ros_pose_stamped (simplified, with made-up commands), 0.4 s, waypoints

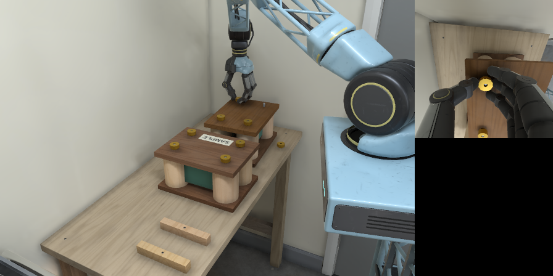R 484 -671 178, 0 1 -100, -97 23 0, 27, tips 0 -23 176, 30 15 177, 0 27 179, -30 16 177. Base. Camera 244 782 754, 23 -86 -47, -97 -24 -3
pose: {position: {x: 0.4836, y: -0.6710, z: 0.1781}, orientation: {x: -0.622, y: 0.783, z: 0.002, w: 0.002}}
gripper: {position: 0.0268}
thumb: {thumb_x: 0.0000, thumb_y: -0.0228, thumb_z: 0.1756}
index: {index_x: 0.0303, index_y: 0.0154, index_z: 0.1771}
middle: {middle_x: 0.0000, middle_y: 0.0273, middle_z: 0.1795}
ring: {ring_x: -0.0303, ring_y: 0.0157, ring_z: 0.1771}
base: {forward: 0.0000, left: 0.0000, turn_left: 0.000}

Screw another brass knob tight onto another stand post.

pose: {position: {x: 0.4837, y: -0.6688, z: 0.1780}, orientation: {x: -0.290, y: 0.957, z: 0.003, w: 0.000}}
gripper: {position: 0.0114}
thumb: {thumb_x: 0.0000, thumb_y: -0.0199, thumb_z: 0.1751}
index: {index_x: 0.0303, index_y: 0.0155, index_z: 0.1771}
middle: {middle_x: 0.0000, middle_y: 0.0192, middle_z: 0.1774}
ring: {ring_x: -0.0303, ring_y: 0.0154, ring_z: 0.1770}
